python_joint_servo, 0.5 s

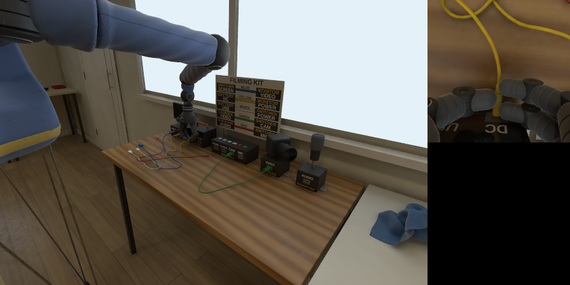R joints 80 28 -101 76 -73 -4 68, 854 -172 35, -3 1 -100, 33 94 0, 1, tips 0 -14 159, 15 9 160, -15 11 161. Torso joints 821. Base. Camera -228 -840 540, 84 39 -38, 42 -91 -1
arm.servo_j([1.393, 0.484, -1.764, 1.329, -1.275, -0.064, 1.189])
arm.gripper.move(0.001)
arm.move_thumb(0.000, -0.014, 0.159)
arm.move_index(0.015, 0.009, 0.160)
arm.move_middle(-0.015, 0.011, 0.161)
torso.move(0.821)
base.move(0.000, 0.000, 0.000)

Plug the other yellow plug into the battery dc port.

arm.servo_j([1.393, 0.476, -1.765, 1.292, -1.274, -0.052, 1.165])
arm.gripper.move(0.000)
arm.move_thumb(0.000, 0.002, 0.148)
arm.move_index(0.015, -0.004, 0.152)
arm.move_middle(-0.015, -0.004, 0.153)
